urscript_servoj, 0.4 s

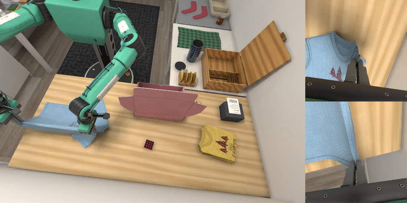R joints 100 18 -98 58 -87 82 -51, 808 -137 129, 18 0 -98, 98 0 18, 4. L joints 110 26 -120 62 111 -71 120, 805 248 128, 18 0 -98, 98 -1 18, 4. Torso joints 515. Base. Camera 984 528 888, -46 1 -89, -11 99 7
servoj([1.7412, 0.3172, -1.7117, 1.0102, -1.5123, 1.4318, -0.8825]) # right
rq_move(247) # right
servoj([1.9261, 0.4535, -2.0995, 1.0796, 1.9334, -1.2447, 2.0921]) # left
rq_move(246) # left
set_torso([0.515])
set_base([0.000, 0.000, 0.0000])

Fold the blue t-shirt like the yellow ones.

servoj([1.8146, 0.3479, -1.7000, 1.0745, -1.5520, 1.4070, -0.8447]) # right
rq_move(253) # right
servoj([2.0173, 0.4735, -2.1081, 1.1319, 1.9061, -1.2027, 2.1268]) # left
rq_move(253) # left
set_base([0.000, 0.000, -0.0001])
